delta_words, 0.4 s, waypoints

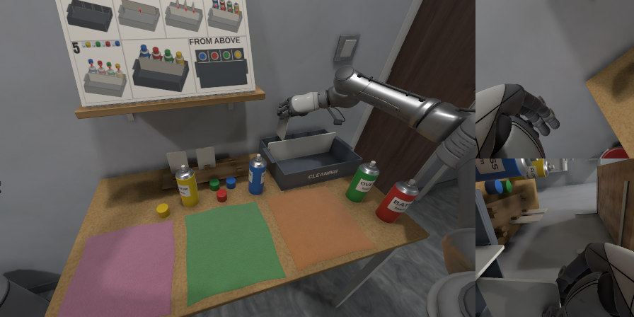R 189 346 720, -35 64 68, -93 -17 -31, 0, tips 18 45 132, 24 59 134, 7 61 135, -11 57 131. L -496 295 230, -13 99 -6, 40 -1 -92, 69, tips 12 -8 134, 25 -93 135, 6 -93 135, -11 -94 131. Base. Head -15 38. Camera 544, 0 62 79, 100 0 0

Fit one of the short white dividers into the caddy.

R down 11t500527486i497480489m499491495r500500500 L tipaway 0 open 1t500500500i500500500m500500500r500500500 B500500500
